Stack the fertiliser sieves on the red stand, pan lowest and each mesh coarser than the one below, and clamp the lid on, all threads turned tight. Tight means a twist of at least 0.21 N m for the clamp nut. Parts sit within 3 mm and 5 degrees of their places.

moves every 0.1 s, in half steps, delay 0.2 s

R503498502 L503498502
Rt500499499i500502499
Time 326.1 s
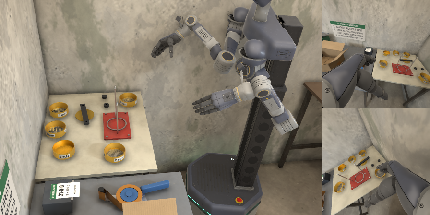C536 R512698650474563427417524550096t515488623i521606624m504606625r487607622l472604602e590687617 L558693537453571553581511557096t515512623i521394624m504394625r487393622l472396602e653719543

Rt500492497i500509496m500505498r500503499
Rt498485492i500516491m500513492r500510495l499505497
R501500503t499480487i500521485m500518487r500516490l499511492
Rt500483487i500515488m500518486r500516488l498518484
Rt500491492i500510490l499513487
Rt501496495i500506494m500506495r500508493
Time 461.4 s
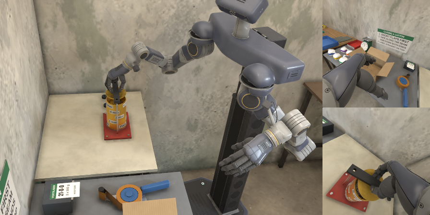C536 R456722595498600498401498484022t515528624i524565625m507566625r490542556l478542551e524714652 L567686450435571527549511587096t515512623i521394624m504394625r487393622l472396602e651711495

R503508502499500502500
R503510502
R504512500
R502514501t503523492m498488496r500501500
R502516501
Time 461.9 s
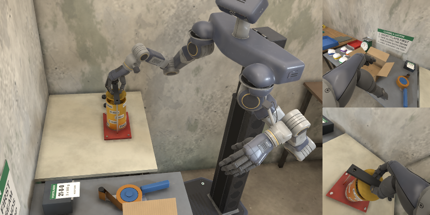C536 R456725595497600498401497484022t515528624i524565625m507566625r490542556l478542551e526716652 L567686450435571527549511587096t515512623i521394624m504394625r487393622l472396602e651711495

R502518501
R502518501
R502514501
R502512501
R502506501
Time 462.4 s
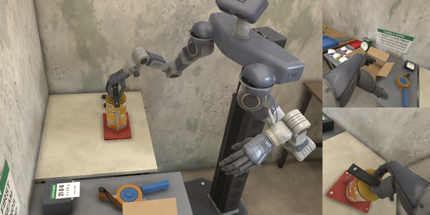C536 R456730595497600498401497484023t515528624i524565625m505565625r490543556l478542551e529719651 L567686450435571527549511587096t515512623i521394624m504394625r487393622l472396602e651711495

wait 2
Rt501512497i499494498m500494498
Rt501500500i500499500m500499500
Rt500499500i500502500m500501500
Rt500498500i500503500m500503500
Rt500497500i500504500m500504500
Rt500493500i500507500m500508500r500499502l500499501
Rt500492500i500508500m500508500r500500504l501498505
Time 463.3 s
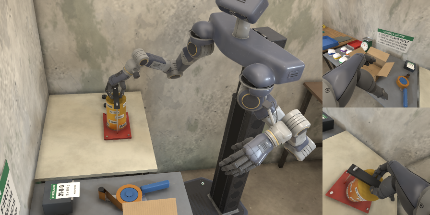C536 R456731595497600498401497484027t515525624i524568625m505567626r490543556l478542551e531720650 L567686450435571527549511587096t515512623i521394624m504394625r487393622l472396602e651711495

Rm501506500r500499504l500499503
Rr500497504l501498505
Rt500499500r500498504l500500503
Rr500498504l500500502
Rr500500502l500500502
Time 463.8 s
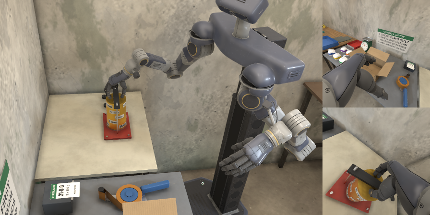C536 R456731595497600498401497484044t515517624i524576626m506576626r490541561l478540555e531720650 L567686450435571527549511587096t515512623i521394624m504394625r487393622l472396602e651711495

R502484504r500500502e492488509
R500460507r500500502e474474514
R492448523503500499500r500500502l501500501
R482452550506500502500
R473468573509500501500l500499501
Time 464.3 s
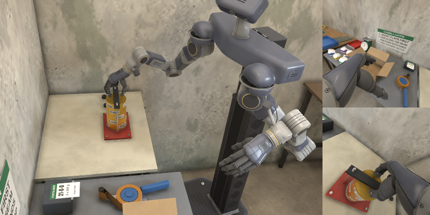C536 R456727596497600498401497484045t515517624i524577625m506577626r490540565l478540558e528717652 L567686450435571527549511587096t515512623i521394624m504394625r487393622l472396602e651711495

R467486586510502499500e509476530
R465502592511500502500e519482529
R464516593512500503500e524490522
R466528590513500501500l501500500e524496515
R468536587513500501500e522500510
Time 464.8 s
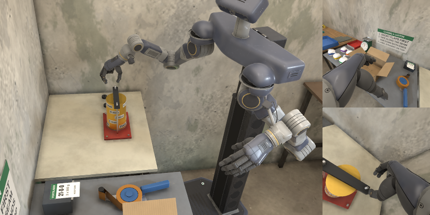C536 R448720616497600506401498484045t515517624i524577625m506577626r490540566l478539560e528710659 L567686450435571527549511587096t515512623i521394624m504394625r487393622l472396602e651711495

R469546582513500501500e520504506
R469554578515502502500e518506502
R473562573515502502500e517510499
R475570565513500501500e515512495
R479578558513500501500e513516491
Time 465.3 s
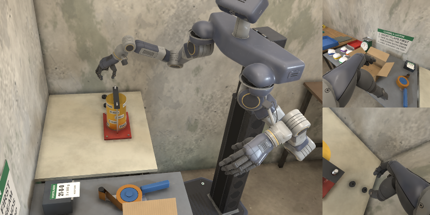C536 R438732640496598519401499484045t515517624i524577625m506577626r490540566l479539560e533710662 L567685450435571527549511587096t515512623i521394624m504394625r487393622l472396602e651711495

R483584549512500503500e511520486
R486588536511500502500e509522482
R488588526511500502500e506522480
R494580513508500503500e504520479
R500564504506500502500e504516483
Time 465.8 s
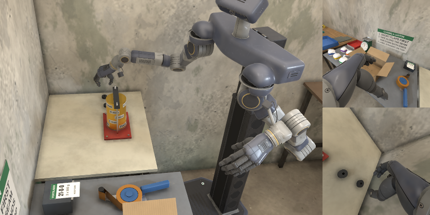C536 R432754656495595531401500484045t515517624i524577625m506577626r490540566l479539560e536714659 L567685450435571527549511587096t515512623i521394624m504394625r487393622l472396602e651711495

R502540501
hold
R502500501
hold
hold
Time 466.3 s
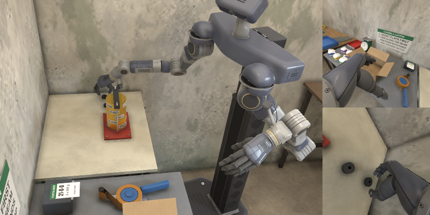C536 R431769658495593535401501484045t515517624i524577625m506577626r490540566l479539560e537718655 L567686450435571527549511587096t515512623i521394624m504394625r487393622l472396602e651711495

R500514500
R500528500
R503530499
R503524499
R503514499
hold
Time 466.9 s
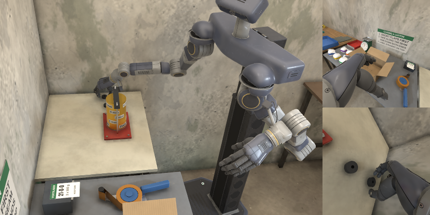C536 R431774658495593535401500484045t515517624i524577625m506577626r490540566l479539560e537719654 L567686450435571527549511587096t515512623i521394624m504394625r487393622l472396602e651711495

hold
Rt500504500i500496500m500495500
Rt500512500i500488500m500487500
R502500501i500488500m500487500
Rt500510500i500489500m500494499
Rt500498500m500499499
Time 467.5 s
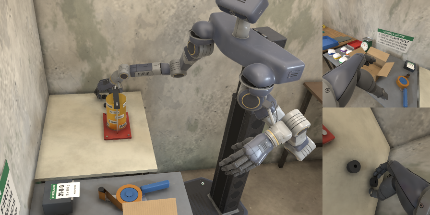C536 R431776658494593535401500484036t515521624i523572626m506571626r490540566l479539560e537719653 L567686450435571527549511587096t515512623i521394624m504394625r487393622l472396602e651711495

Rt500504499i500498499m500496498r500500499
R502502501t501510497i499496498m500493498r500500497l500500498
Rt502516496i499495498m500492498
Rr500500497l501500497
R502496501i499493498m500492497r500500497
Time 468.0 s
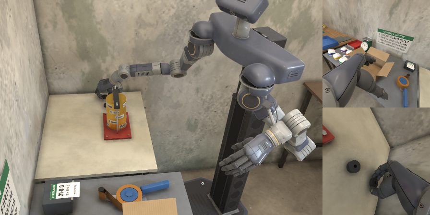C536 R431776658494593535401500484025t515525624i524565625m506565625r490540565l479539559e537719653 L567686450435571527549511587096t515512623i521394624m504394625r487393622l472396602e651711495

R502494501r500500497l501501497
R500488500t500510498i500496499m499494498r500500497
R500480500r500500497l500500498
R500474500r500500497l500500498
R502470501m500494498l500500498
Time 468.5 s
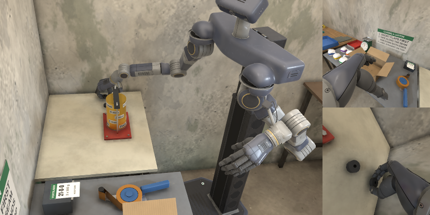C536 R431775658495593535401501484024t516526624i524565625m506565625r490540561l479540555e537719654 L567686450435571527549511587096t515512623i521394624m504394625r487393622l472396602e651711495

R502466501
R503466499r499501499l500501499
R501478498
hold
Rr500502499l500501499
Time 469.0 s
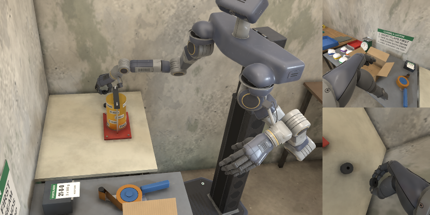C536 R431767658494593535401500484024t515526624i524565625m506565625r490540558l479540552e537718655 L567686450435571527549511587096t515512623i521394624m504394625r487393622l472396602e651711495

hold
R503496499
R504478498e502492508
R505458492500496500500e503488514
R511438479500494500500e505488515
R520426465500492500500e507490514
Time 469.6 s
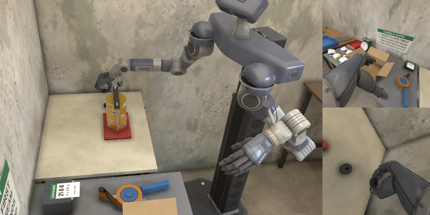C536 R432764658494593535401500484024t515526624i524565625m506565625r490542556l478541551e537717656 L567685450435571527549511587096t515512623i521394624m504394625r487393622l472396602e651711495

R525422454500490500500e506490513
R529424447500490500500t500512497i499495499m500493497r500501499e502488511
R531426441500490500500t501514496m500492497e498488511
R532430435500488500500t501515496i499494498e492488509
R534434432498488499500e487488509
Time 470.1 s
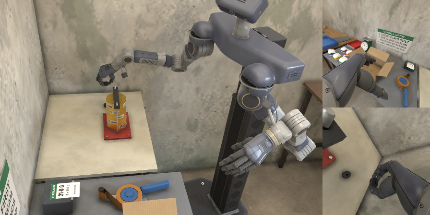C536 R437745647491593535403500476024t515526624i524565625m506565625r490542556l478541551e538714660 L567685450435571527549511587096t515512623i521394624m504394625r487393622l472396602e651711495

R534438432498488499500e481486507
R535442430500488500500e476486504
R537446427500490500500e471486501
R536456428498492499500e469488497
R532470435498494499500e469492492
